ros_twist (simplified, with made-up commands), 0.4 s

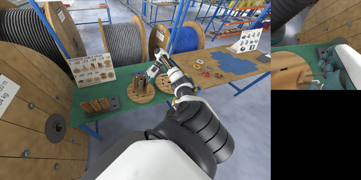R 396 -513 980, 27 10 -96, -27 96 2, 22, tips 17 21 107, 17 72 108, 6 44 73, -10 41 62, -22 39 58. Base. Head -41 51. Camera 48 -56 1546, 47 -41 -78, -66 -76 0

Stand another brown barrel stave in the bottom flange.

twist: {linear: {x: 0.000, y: 0.001, z: 0.012}, angular: {x: 0.00, y: 0.00, z: 0.00}}
gripper: {position: 0.021}
thumb: {thumb_x: 0.000, thumb_y: 0.000, thumb_z: 0.000}
index: {index_x: 0.000, index_y: 0.000, index_z: 0.000}
middle: {middle_x: 0.000, middle_y: 0.000, middle_z: 0.000}
ring: {ring_x: 0.000, ring_y: 0.000, ring_z: 0.008}
little: {little_x: 0.000, little_y: 0.000, little_z: 0.000}
cmd_vel: {linear: {x: 0.000, y: 0.000}, angular: {z: 0.000}}
head: {pan: 0.00, tilt: 0.00}
